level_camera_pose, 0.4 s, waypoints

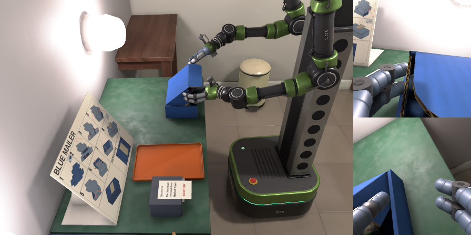R 40 817 1436, -79 61 -3, 21 32 92, 55, tips 0 -36 146, 12 35 147, -12 35 146. L 7 826 1162, -100 8 -1, -1 0 100, 0, tips 0 3 140, 12 -11 148, -12 -13 144. Base. Camera 953, -3 64 77, 100 5 0
R510704609421561497521532592055t500500500i500500500m500500500 L502707540400508499499500600000t500500500i500500500m500500500 B500500500

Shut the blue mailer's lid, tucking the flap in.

R492702603464576446504559580055t500499499m500501500 L501707540400509500500500600000t500488493i500510497m500507497
